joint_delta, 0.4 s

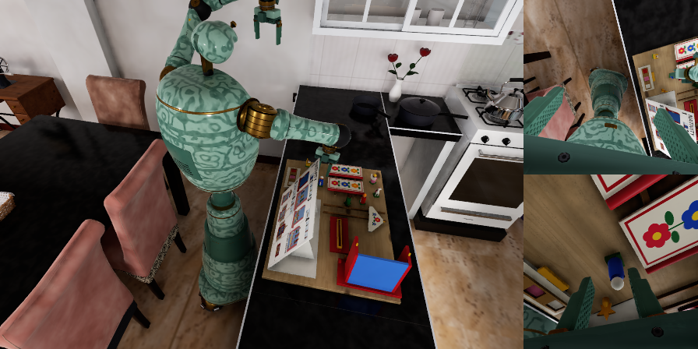R joints 69 40 -105 72 -116 85 -3, 416 -312 86, -27 -5 -96, 20 -98 -1, 42. L joints 139 12 -108 68 -91 128 -172, 425 71 654, 4 0 -100, 0 -100 0, 110. Torso joints 566. Base. Camera -599 -796 1071, 55 49 -68, 66 -75 -1

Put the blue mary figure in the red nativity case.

R492510502507498489511500 L500500500500500500501500 B500500500
